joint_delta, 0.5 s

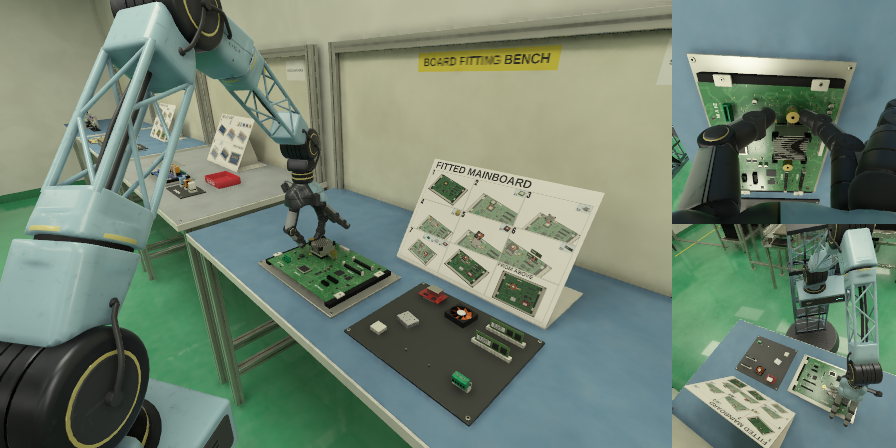R joints -7 37 -7 94 6 49 29, 773 18 56, 1 0 -100, 85 -53 0, 28, tips 0 -23 176, 30 125 157, 0 29 179, -30 123 158. Torso joints 446. Base. Camera -105 -378 527, 86 30 -41, 31 -95 -5

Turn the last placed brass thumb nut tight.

R513528500448502527491485t500498500i500500500m500494499r500502498 B500500500
